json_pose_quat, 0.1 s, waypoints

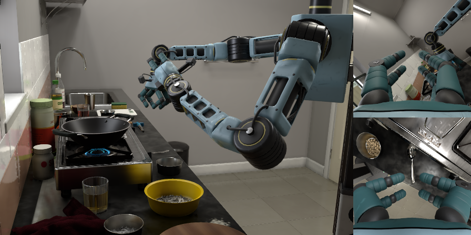R 630 -106 187, 5 17 -98, 93 -36 -1, 24, tips 19 -20 109, 19 20 109, -19 20 109, -19 -20 109. L 519 81 392, 62 -70 35, -33 -64 -69, 25, tips 18 21 131, 19 -21 131, -19 -21 131, -19 21 131. Camera 10 1209 493, 36 -91 -22, -93 -37 2
{"right": {"position": [0.630, -0.106, 0.187], "rotation": [0.053, -0.821, -0.564, -0.069], "gripper": 0.024, "thumb": [0.019, -0.020, 0.109], "index": [0.019, 0.020, 0.109], "middle": [-0.019, 0.020, 0.109], "ring": [-0.019, -0.020, 0.109]}, "left": {"position": [0.519, 0.081, 0.392], "rotation": [0.004, 0.382, -0.423, 0.822], "gripper": 0.025, "thumb": [0.018, 0.021, 0.131], "index": [0.019, -0.021, 0.131], "middle": [-0.019, -0.021, 0.131], "ring": [-0.019, 0.021, 0.131]}}

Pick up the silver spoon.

{"right": {"position": [0.631, -0.106, 0.186], "rotation": [0.050, -0.812, -0.578, -0.066], "gripper": 0.023, "thumb": [0.019, -0.020, 0.110]}, "left": {"position": [0.517, 0.081, 0.392], "rotation": [0.015, 0.393, -0.417, 0.820]}}
